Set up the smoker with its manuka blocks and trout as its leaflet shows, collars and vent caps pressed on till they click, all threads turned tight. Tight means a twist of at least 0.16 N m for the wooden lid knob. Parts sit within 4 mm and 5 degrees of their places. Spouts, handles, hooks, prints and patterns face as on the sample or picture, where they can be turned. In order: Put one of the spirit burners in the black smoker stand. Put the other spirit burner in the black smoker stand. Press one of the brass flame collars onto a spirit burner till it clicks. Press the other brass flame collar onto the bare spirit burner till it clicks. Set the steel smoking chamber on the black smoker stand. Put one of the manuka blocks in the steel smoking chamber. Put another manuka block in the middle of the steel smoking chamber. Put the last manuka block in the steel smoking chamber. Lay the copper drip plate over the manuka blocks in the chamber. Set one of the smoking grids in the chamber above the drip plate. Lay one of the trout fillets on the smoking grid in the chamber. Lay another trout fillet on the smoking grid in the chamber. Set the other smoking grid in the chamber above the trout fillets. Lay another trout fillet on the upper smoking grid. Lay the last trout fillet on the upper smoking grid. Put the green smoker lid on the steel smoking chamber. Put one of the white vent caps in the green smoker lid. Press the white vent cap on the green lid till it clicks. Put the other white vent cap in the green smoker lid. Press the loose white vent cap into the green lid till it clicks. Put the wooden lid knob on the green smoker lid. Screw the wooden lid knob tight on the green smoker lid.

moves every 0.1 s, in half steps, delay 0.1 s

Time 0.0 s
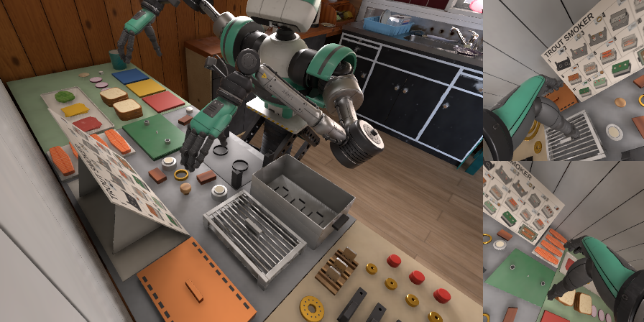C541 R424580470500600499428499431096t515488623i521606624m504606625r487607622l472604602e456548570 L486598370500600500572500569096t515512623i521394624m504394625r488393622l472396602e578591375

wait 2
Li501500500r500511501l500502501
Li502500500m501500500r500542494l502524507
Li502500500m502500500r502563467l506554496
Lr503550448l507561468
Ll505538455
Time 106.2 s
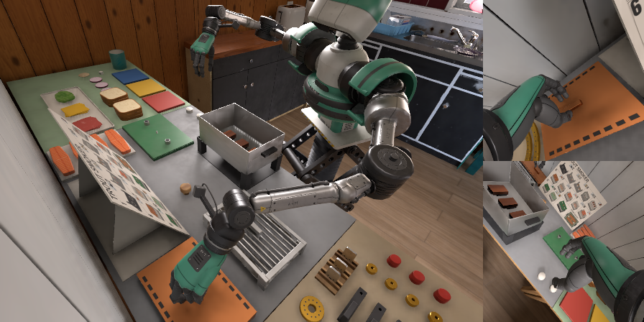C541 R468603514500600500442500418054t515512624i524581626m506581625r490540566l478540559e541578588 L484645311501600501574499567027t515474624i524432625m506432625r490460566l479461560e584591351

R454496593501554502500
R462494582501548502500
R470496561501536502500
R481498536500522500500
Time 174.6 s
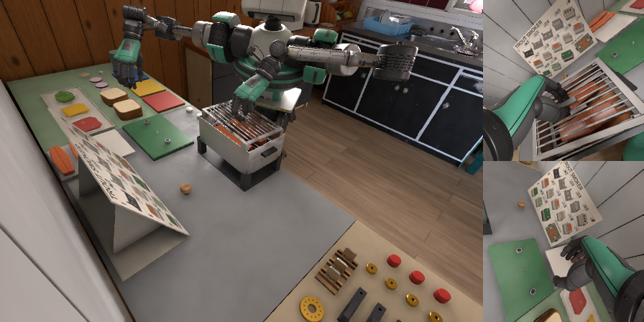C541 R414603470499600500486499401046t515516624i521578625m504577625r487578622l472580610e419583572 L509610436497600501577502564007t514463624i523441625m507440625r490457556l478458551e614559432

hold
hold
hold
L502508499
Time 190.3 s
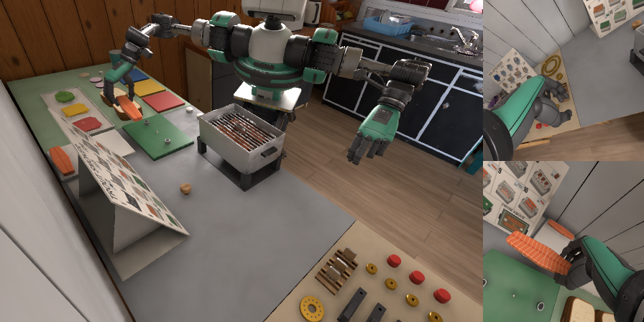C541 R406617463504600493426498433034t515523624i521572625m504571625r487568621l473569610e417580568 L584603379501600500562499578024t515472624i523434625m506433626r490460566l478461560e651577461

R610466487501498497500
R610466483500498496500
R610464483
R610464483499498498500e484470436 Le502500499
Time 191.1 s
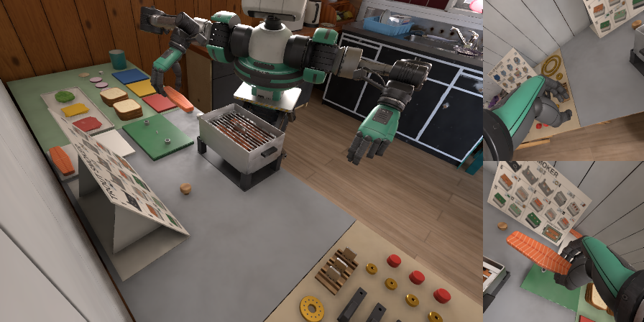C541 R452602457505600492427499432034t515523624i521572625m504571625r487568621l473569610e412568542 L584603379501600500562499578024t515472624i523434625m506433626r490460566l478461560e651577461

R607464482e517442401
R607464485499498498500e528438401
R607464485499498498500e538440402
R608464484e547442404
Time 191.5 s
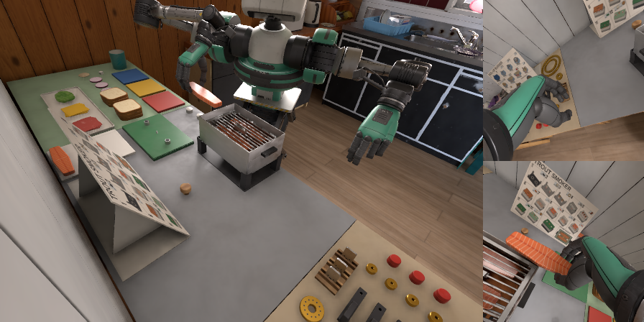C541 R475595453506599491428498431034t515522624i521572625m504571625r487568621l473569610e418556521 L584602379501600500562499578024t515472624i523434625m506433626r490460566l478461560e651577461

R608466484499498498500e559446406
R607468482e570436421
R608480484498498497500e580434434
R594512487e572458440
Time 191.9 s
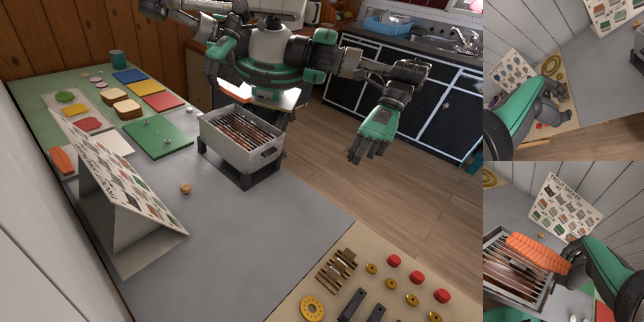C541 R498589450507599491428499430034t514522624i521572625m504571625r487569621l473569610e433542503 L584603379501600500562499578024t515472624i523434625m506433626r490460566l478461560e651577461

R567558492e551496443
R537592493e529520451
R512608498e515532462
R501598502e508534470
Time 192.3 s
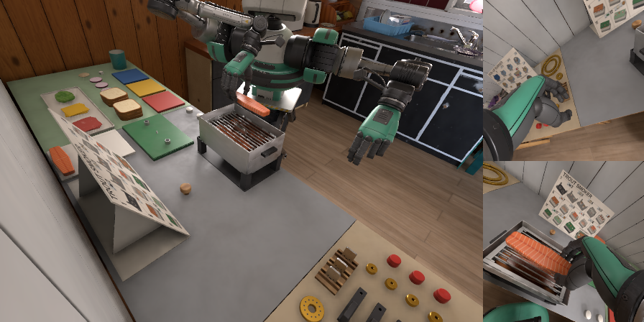C541 R507606448508599491429499430034t514522624i521572625m504571625r487569621l473569610e441544493 L584603379501600500562499578024t515472624i523434625m506433626r490460566l478461560e651577461

R499576503e501528478
R500544500
R499520503
hold
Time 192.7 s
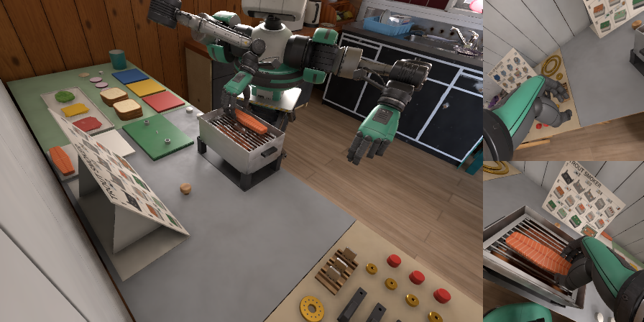C541 R507617448508599491429499430034t514522624i521572625m504571625r487569621l473569610e441549489 L584603379501600500562499578024t515472624i523434625m506433626r490460566l478461560e651577461

R500498500
hold
R500498500
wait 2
R503500505497504499500
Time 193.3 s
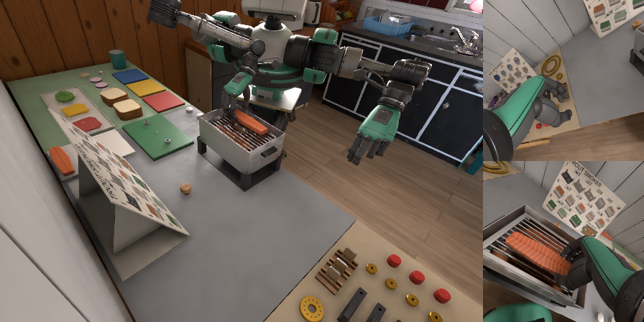C541 R507617448508599491429499430034t514522624i521572625m504571625r487569621l473569610e441549489 L584603379501600500562499578024t515472624i523434625m506433626r490460566l478461560e651577461

R508504509497506499500
R508504509
R505506504500502500500
R500510500
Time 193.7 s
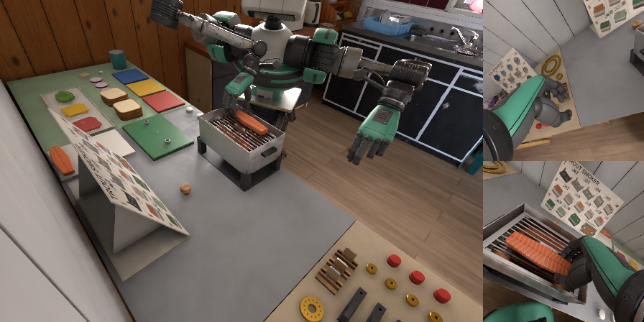C541 R509618450508599489427499432034t514522624i521572625m504571625r487569621l473569610e443549488 L584603379501600500562499578024t515472624i523434625m506433626r490460566l478461560e651577461

R500516500
R500520500
R501520502
R500512500t501516497r501497499
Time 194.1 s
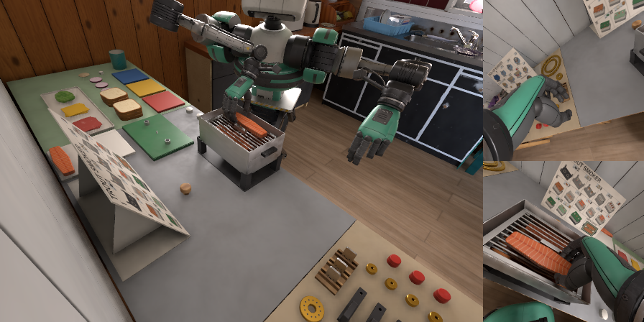C541 R509622450508599490426499432034t514522624i521572625m504571625r487569621l473569610e443551486 L584603379501600500562499578024t515472624i523434625m506433626r490460566l478461560e651577461

hold
R498500501
hold
hold
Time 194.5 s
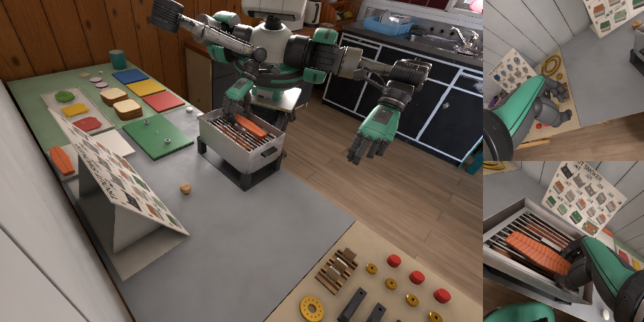C541 R508623450508599490427499432034t515523624i521572625m504571625r488568621l473569610e443551486 L584603379501600500562499578024t515472624i523434625m506433626r490460566l478461560e651577461

hold
R500498500502500499500t500508499i500496500m500498500r500499500
R500496500504500495500t499500500i500499500m500499500r500499500
R499494498504498495500t500499500i500501500m500501500r500501500l500501500
R497492499504498495500t500499500i500502500m500502500r500502500l500502500
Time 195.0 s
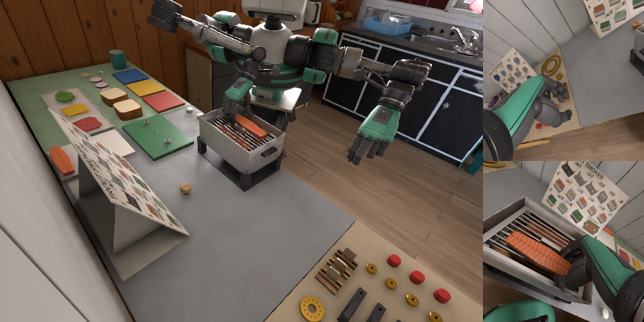C541 R509622449510599492427502432037t515520625i521573625m504571625r488569621l473569610e442551487 L584603379501600500562499578024t515472624i523434625m506433626r490460566l478461560e651577461

R498492501504500495500t500499500i500502500m500503500r500503500l500503500
R500492500504500495500t500498500i500503500m500503500r500503500l500504500
R500484500t500497500i500503500m500503500r500503500l500504500
R500474500t500497500r500504500l500504500
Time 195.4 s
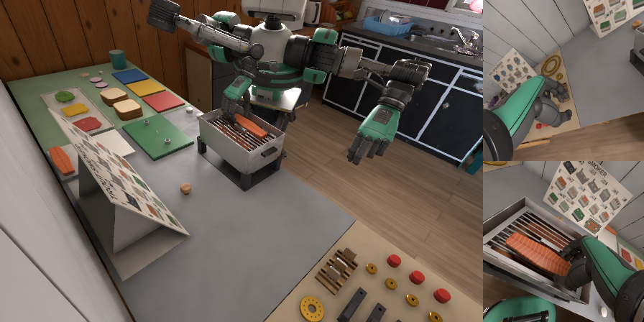C541 R508620449513599495427506432043t515518625i521577625m504575625r488573621l473573610e440551489 L584603379501600500562499578024t515472624i523434625m506433626r490460566l478461560e651577461

R500464500i500500499m500502500r500505500l500507500
R500460500i500499500
R501462502e496480514
R501468502i500500501e502482511
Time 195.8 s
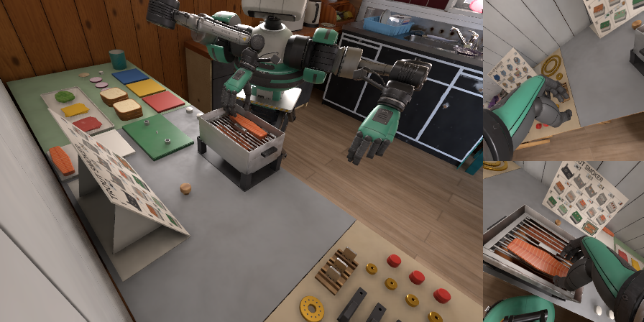C541 R508612450513599494427506432045t515516625i521577625m504577625r488577621l473580610e440548491 L584603379501600500562499578024t515472624i523434625m506433626r490460566l478461560e651577461

R500482500
hold
hold
hold
hold
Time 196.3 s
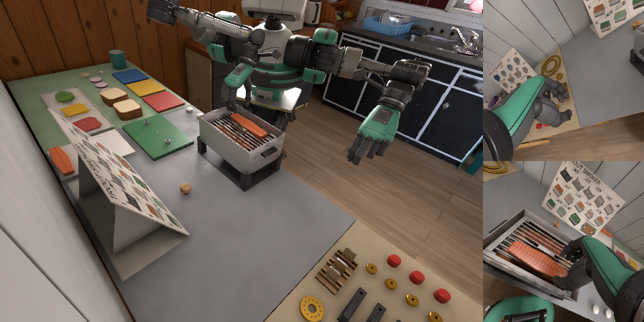C541 R508610450513599494427506432046t515516625i521577626m504577625r488577621l473580610e440547492 L584603379501600500562499578024t515472624i523434625m506433626r490460566l478461560e651577461

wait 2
R500496500 L500498500
Re498504501 L500496500e498508497
Re497512499 Le497518495
Re495522499 Le497528490
R500496500e495526499 Le496534489
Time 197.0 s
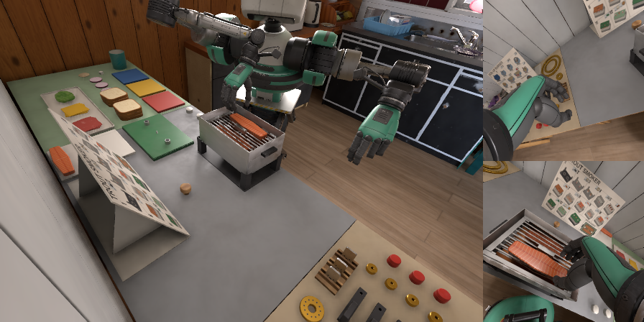C541 R508610450513599494427506432046t515516625i521577626m504577625r488577621l473580610e439549492 L584602379501600500562499578024t515472624i523434625m506433626r490460566l478461560e650580460

Re495528496 Le495538487
R500498500e495528496 Le494538485
Re497528495 L500498500e494534485
R501500502e497524495 Le495528487
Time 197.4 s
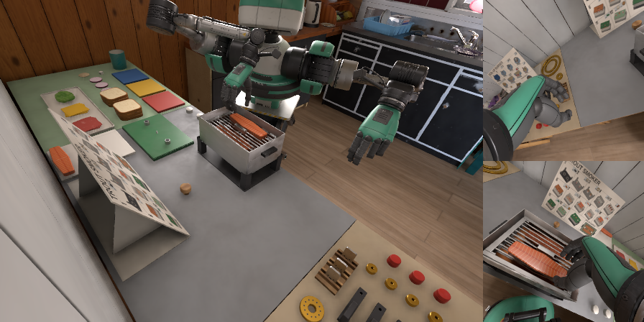C541 R508610450513599494427506432046t515516625i521577626m504577625r488577621l473580610e438556491 L584603379501600500562499578024t515472624i523434625m506433626r490460566l478461560e649588457

R500500500e498518497 L498500501e495520491
Le497512495
hold
hold
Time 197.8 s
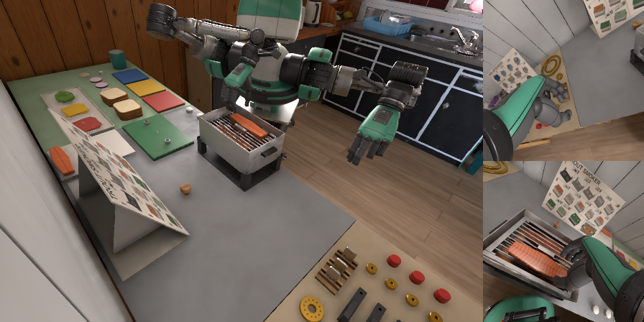C541 R508610449513599494427506432046t515516625i521577626m504577625r488577621l473580610e438558490 L584603379501600500562499578024t515472624i523434625m506433626r490460566l478461560e649591456

L500500500
hold
hold
R496478500t500495500i500505500m500505501r500505500l500505500e498482517
R484460500t500490500i500511500m500511501r500511500l500510499e493468536
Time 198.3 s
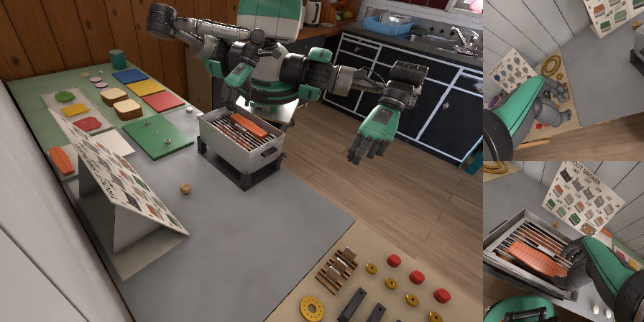C541 R508610450513599495427506431046t515516625i521577626m504577625r488578621l473580610e438557491 L584603379501600500562499578024t515472624i523434625m506433626r490460566l478461560e649591456

R451472496500502500500t500485500i500515500m500515500r500515500l500511498e468488548
R418500489500504500500t500483499i500517499m500517499r500516500l500511497e442522552
R398520487501504502500t500485499i500514499m500514499r500513500l500510496e431542556
R394526487501504502500t500491500r500509500l500508497e434548561
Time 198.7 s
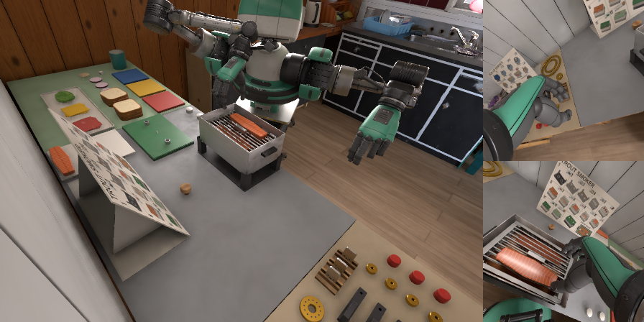C541 R496606448513599494426506433082t515499624i521596626m504595625r488596622l472595607e428559502 L584603379501600500562499578024t515472624i523434625m506433626r490460566l478461560e649591456

R396528488501504502500i500503500e442548563
R398526487501504502500e450546566
R398526487l500502499
R398528487501504502500
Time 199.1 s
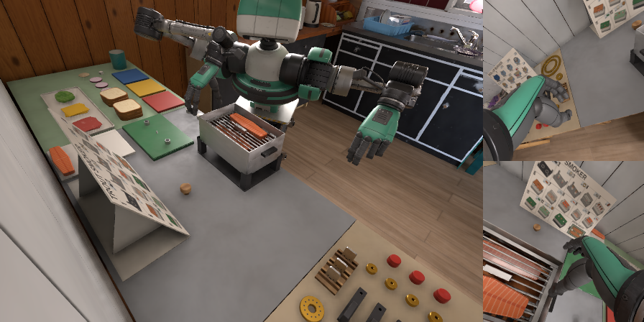C541 R474612445512599495425506435094t515492624i521601625m504601625r488602622l472600604e417569516 L584603379501600500562499578024t515472624i523434625m506433626r490460566l478461560e649591456

R396528488499504503500
R398528487499504503500
R398528487499504503500
R398528487502504503500
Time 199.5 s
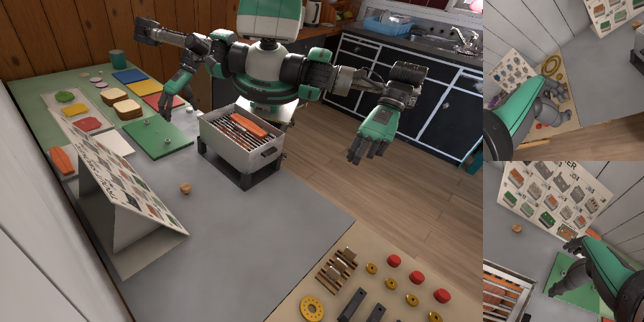C541 R452618442511599495423505436094t515492624i521601625m504601625r488602622l472602604e412579528 L584603379501600500562499578024t515472624i523434625m506433626r490460566l478461560e649591456

R398528487501504502500
R398526487499504503500
R398526487499504503500
R398528487499504503500
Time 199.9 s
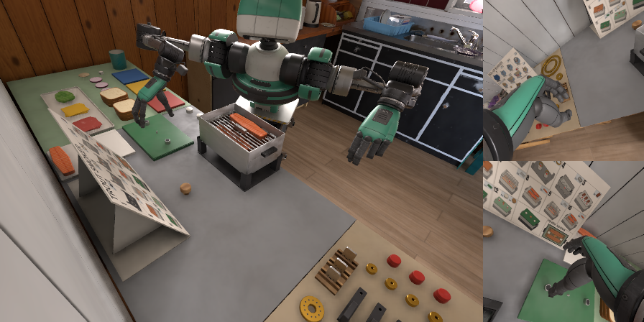C541 R431623440509599495421504438094t515492624i521601625m504601625r488602622l472601604e410585536 L584603379501600500562499578024t515472624i523434625m506433626r490460566l478461560e649591456

R397528485499504503500
R395528486499504503500
R398526487499504503500e499504505
R398526487499504503500
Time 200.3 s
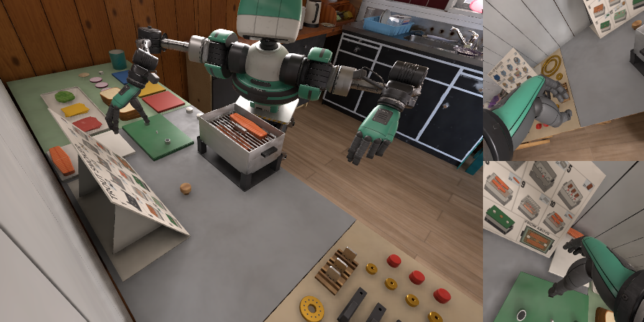C541 R409630437508600496420504440094t515492624i521601625m504601625r488602622l472601604e410588538 L584603379501600500562499578024t515472624i523434625m506433626r490460566l478461560e649591456

R397524485499504503500
R397526485501504502500
R399526484499504503500
R399526484499504503500
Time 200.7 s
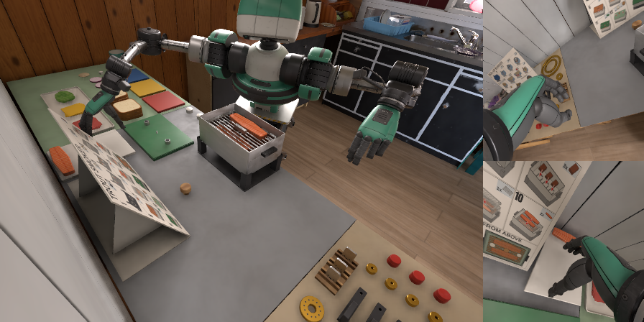C541 R384636434506600496418503443094t515492624i521601625m504601625r488602622l472601604e410589535 L584603379501600500562499578024t515472624i523434625m506433626r490460566l478461560e649591456

R399526484499504503500
R399526484499504503500e502496455
R401526483499504503500
R406524485498504504500
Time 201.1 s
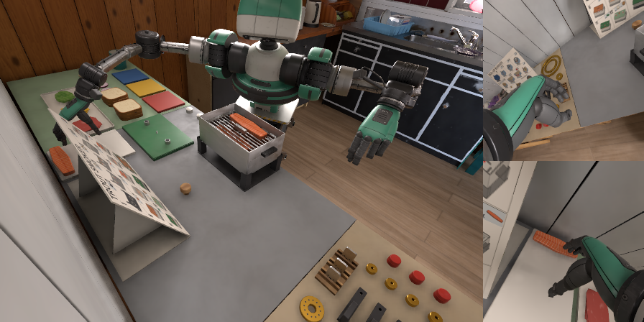C541 R362642431505600497416502445094t515492624i521601625m504601625r488602622l472601604e410589527 L584603379501600500562499578024t515472624i523434625m506433626r490460566l478461560e649591456

R436532488498504501500
R466532492
R489520493
hold
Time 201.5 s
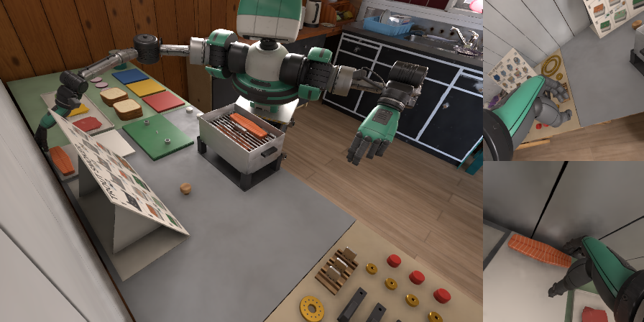C541 R352648430505600497416502446094t515492624i521601625m504601625r488602622l472601604e411592520 L584603379501600500562499578024t515472624i523434625m506433626r490460566l478461560e649591456

hold
hold
R500500500
hold
hold
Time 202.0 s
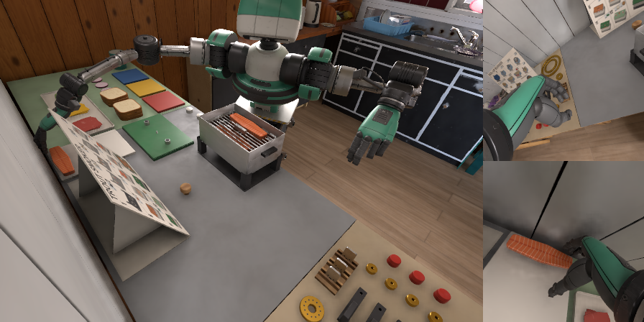C541 R353648430504600496416502447094t515492624i521601625m504601625r488602622l472601604e411592520 L584603379501600500562499578024t515472624i523434625m506433626r490460566l478461560e649591456

hold
R502506499
R501516497501498502500
R501524497
R501524497
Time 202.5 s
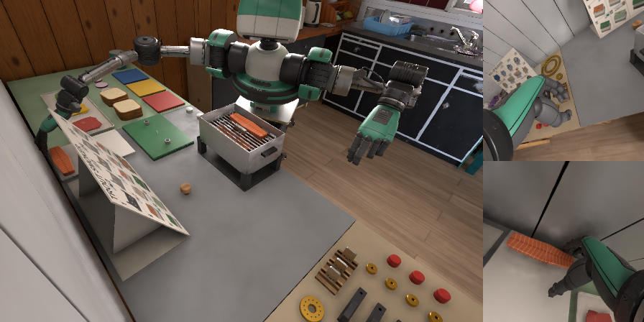C541 R353651429504600497416501446094t515492624i521601625m504601625r488602622l472601604e411593519 L584603379501600500562499578024t515472624i523434625m506433626r490460566l478461560e649591456

R500516500
hold
R501500502
hold
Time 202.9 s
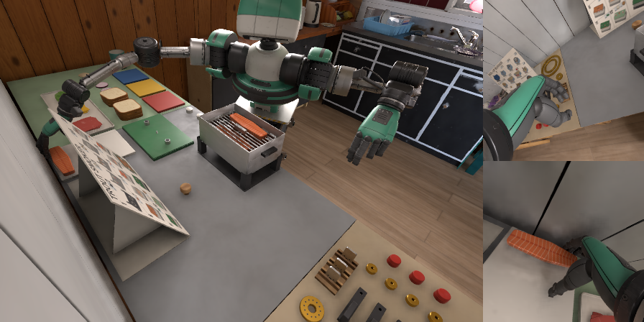C541 R353653429504600497416501446094t515492624i521601625m504601625r488602622l472601604e411593519 L584603379501600500562499578024t515472624i523434625m506433626r490460566l478461560e649591456

Rt500502500i500497500m500497500r500497500l500498501
Rt500508500i500491500m500491500r500492500l500494503
Rt500511500i500488500m500487500r500488500l500491504
Rt500511500i500489500m500487501r500488500l500492504
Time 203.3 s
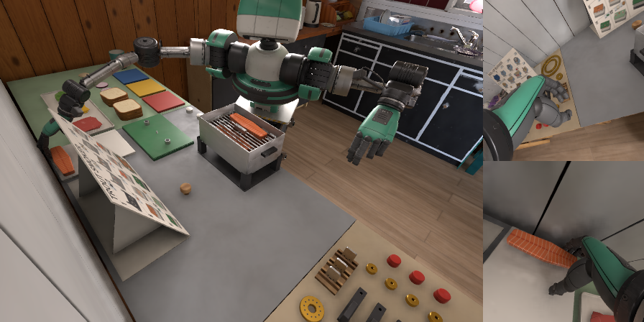C541 R353654429504600497416501446078t515500625i521592626m504593625r488594622l472596607e411593519 L584603379501600500562499578024t515472624i523434625m506433626r490460566l478461560e649591456

Rt500511500i500490500m500490500r500489500l500491503
Rt500504500i500496500m500495500r500495500l500493501
Rt500503500i500496500m500497500r500496500l500496500
Rt500499500i500500499m500499500l500500499
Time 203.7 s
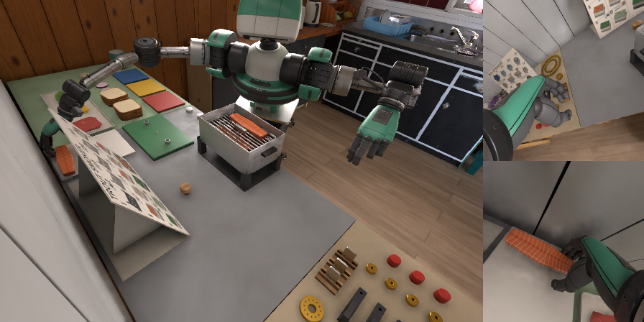C541 R353653429504600497416501446060t515508625i521584626m504583625r488584622l473583611e411593519 L584603379501600500562499578024t515472624i523434625m506433626r490460566l478461560e649591456

Rt501513499i500493499m500496499l499502498
Rt502531494i500484498m500491498
Rt503543488i499477497m500487498r500496500l499499498
Rt499489501i500506501m500503501r499500500l500501499
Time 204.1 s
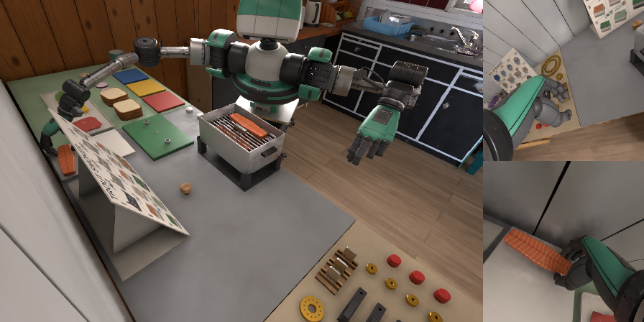C541 R353653429504600497416501446035t515526623i521577625m504576624r488582622l472584609e411593519 L584603379501600500562499578024t515472624i523434625m506433626r490460566l478461560e649591456

Rt500482502i500507501m500507502r500501500
Rt500479501i500507500m500508501r500502500
Rt500491500i500503500m500503500
R500500500t500500499i500499500
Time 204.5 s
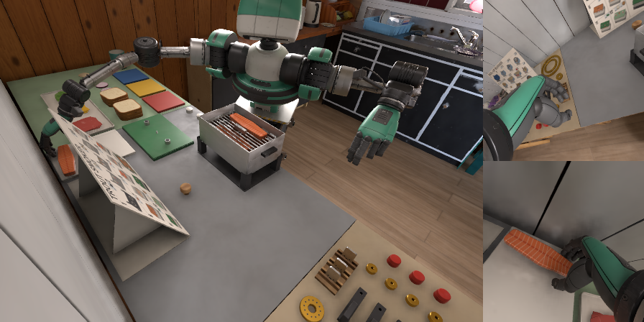C541 R353653429504600497416501446061t515508624i521584625m504584626r488583622l473584609e411593519 L584603379501600500562499578024t515472624i523434625m506433626r490460566l478461560e649591456

Rt500503500m500499500
R500502500m500499500
hold
R500502500
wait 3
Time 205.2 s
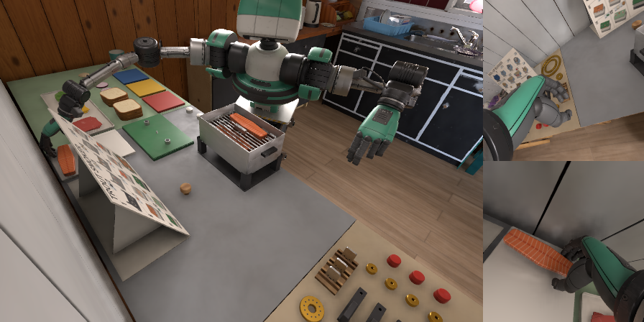C541 R353654429503600496416501446056t515511624i521582626m504582625r488583622l473584609e411594519 L584603379501600500562499578024t515472624i523434625m506433626r490460566l478461560e649591456

hold
R500502500
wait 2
Rt500503500i500498500m500497500r500497500l500496500
Rt500505500i500495500m500495500r500495500l500494500
Rt500505500r500495500l500494500
Rt500505500i500495500m500495500r500495500l500494500
Rt500504500i500495500m500495500r500495500l500494500
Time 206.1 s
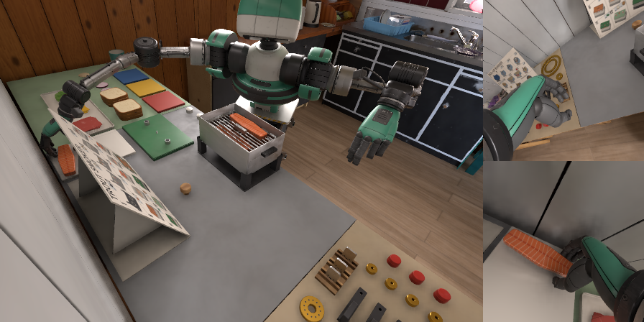C541 R353654429503600497416501446046t515516624i521577626m504578625r488577622l473577609e411594519 L584603379501600500562499578024t515472624i523434625m506433626r490460566l478461560e649591456

Rt500504500i500495500m500495500r500495500l500494500
Rt500504500i500494500m500495500r500495500l500495500
Rt499500500i500499500m500496500r500495500l500495500
Rt500499500m500496500r500495500l500495500
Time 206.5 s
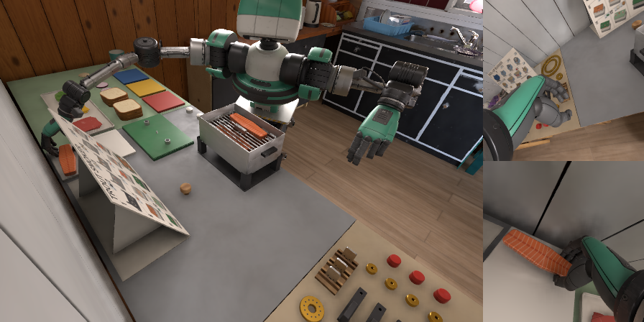C541 R353654429504600497416501446039t515518624i521573626m504572625r488572622l473571609e411594519 L584603379501600500562499578024t515472624i523434625m506433626r490460566l478461560e649591456

Rm500496500r500495500l500495500
Rt500502500i500498500m500501501r500497500l500500501
Rt500510499i500495499m500501500r500499500l500502500
Rt501517497i500492498m500499499r500498499l500502500
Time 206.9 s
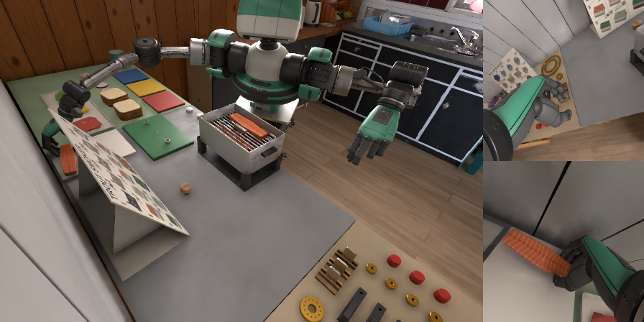C541 R353654429504600497416501446039t515517625i521572626m504570625r488567622l472567609e411594519 L584603379501600500562499578024t515472624i523434625m506433626r490460566l478461560e649591456

Rt501519496i500491498m500497499
Rr500497499
Rt500517497i500489498m500495499l500499500
hold
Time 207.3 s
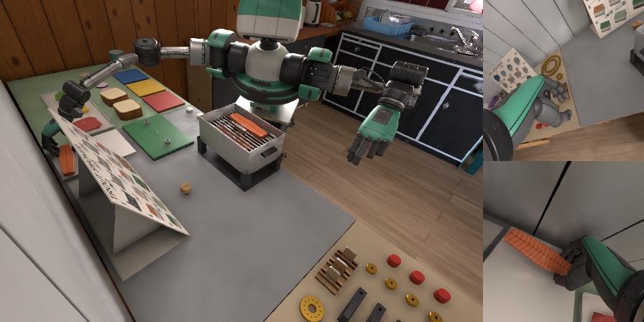C541 R353654429504600497416501446034t516521624i521571625m504569625r487567622l472568609e411594519 L584603379501600500562499578024t515472624i523434625m506433626r490460566l478461560e649591456

hold
hold
R501474502
R502446503
R511416515498492501500
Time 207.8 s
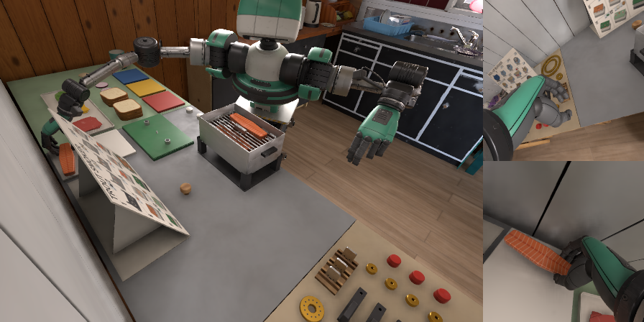C541 R353649429504600497416501446034t515521624i521570625m504569625r487567621l472567609e411592520 L584603379501600500562499578024t515472624i523434625m506433626r490460566l478461560e649591456

R524406530500480500500e493470552
R543418551499464498500
R560442569501450497500
R572464581501440497500
